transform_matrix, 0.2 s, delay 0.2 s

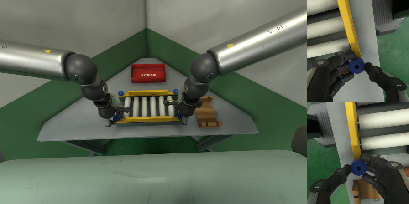R 356 -148 104, 0 0 -100, 100 -4 0, 25, tips 0 -20 145, 23 13 145, 0 22 147, -23 15 145. L 355 174 108, 0 0 -100, -96 29 -1, 25, tips 0 21 145, 23 -14 145, 0 -23 148, -23 -13 146. Base. Head -2 59. Camera 123 -2 634, 51 -2 -86, -3 -100 0
right matrix: 0.044 0.999 0.003 0.356 0.999 -0.044 -0.002 -0.148 -0.001 0.004 -1.000 0.104; gripper: 0.025; thumb: 0.000 -0.020 0.145; index: 0.023 0.013 0.145; middle: 0.000 0.022 0.147; ring: -0.023 0.015 0.145
left matrix: -0.292 -0.956 0.004 0.355 -0.956 0.292 -0.004 0.174 0.003 -0.005 -1.000 0.108; gripper: 0.025; thumb: 0.000 0.021 0.145; index: 0.023 -0.014 0.145; middle: 0.000 -0.023 0.148; ring: -0.023 -0.013 0.146
base: 0.000 0.000 0.000
head: -0.034 1.027

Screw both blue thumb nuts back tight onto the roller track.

right matrix: 0.044 0.999 0.003 0.356 0.999 -0.044 -0.001 -0.148 -0.001 0.003 -1.000 0.103; gripper: 0.010; thumb: 0.000 -0.013 0.143; index: 0.023 0.012 0.145; middle: 0.000 0.010 0.144
left matrix: -0.293 -0.956 0.005 0.355 -0.956 0.293 -0.004 0.173 0.003 -0.006 -1.000 0.101; gripper: 0.010; thumb: 0.000 0.015 0.144; index: 0.023 -0.015 0.145; middle: 0.000 -0.012 0.144; ring: -0.023 -0.013 0.145
head: -0.036 1.026
